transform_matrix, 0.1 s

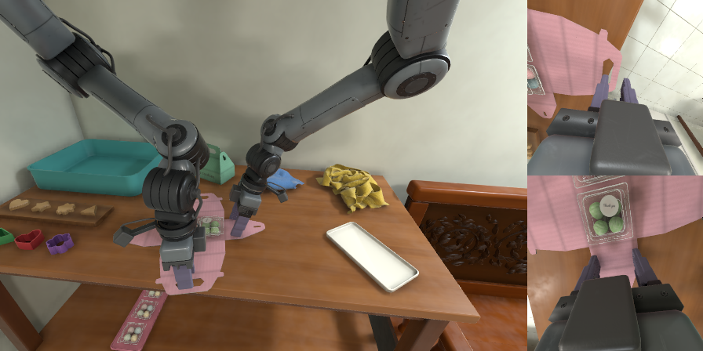R 326 -42 17, -11 33 -94, 95 31 0, 60. L 115 7 47, 0 0 -100, -95 -31 0, 25. Base. Camera -198 -188 474, 87 12 -48, 16 -99 4
right matrix: -0.291 0.951 -0.108 0.326 0.893 0.310 0.327 -0.042 0.345 -0.002 -0.939 0.017; gripper: 0.060
left matrix: 0.307 -0.952 0.004 0.115 -0.952 -0.307 0.000 0.007 0.001 -0.004 -1.000 0.047; gripper: 0.025
base: 0.000 0.000 0.000

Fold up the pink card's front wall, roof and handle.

right matrix: -0.290 0.951 -0.107 0.325 0.893 0.310 0.326 -0.042 0.343 -0.001 -0.939 0.012; gripper: 0.059
left matrix: 0.307 -0.952 0.004 0.115 -0.952 -0.307 0.000 0.007 0.001 -0.004 -1.000 0.042
